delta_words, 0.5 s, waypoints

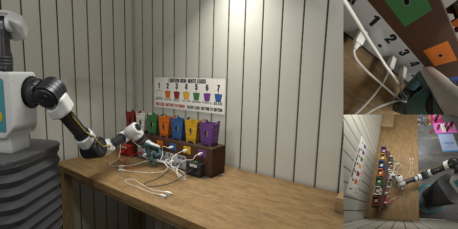R -94 507 1630, 18 95 -25, 81 0 58, 0, tips 15 40 125, 16 52 126, 6 44 74, -10 40 66, -21 39 59. Base. Camera 530, 0 14 99, 100 0 0

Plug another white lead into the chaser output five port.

R left 6 up 1 near 5t502515494i503484494m500500497r500500497l501500498 B500500500
